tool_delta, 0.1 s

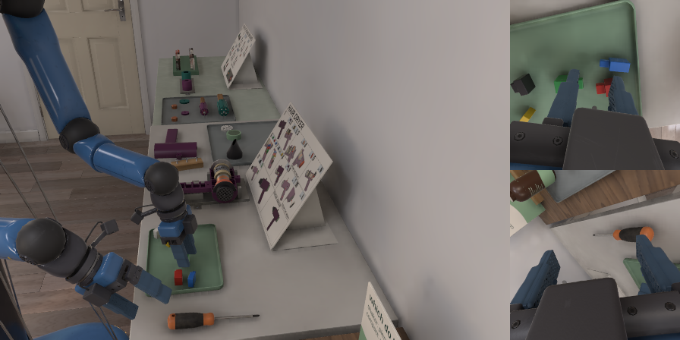R -198 638 626, 69 72 10, -72 65 24, 94. L -163 738 879, 19 98 -1, -22 3 -98, 38. Base. Camera 802, 0 49 87, 100 -1 0

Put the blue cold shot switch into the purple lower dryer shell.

R500500500 L514524505499502490500 B500500500
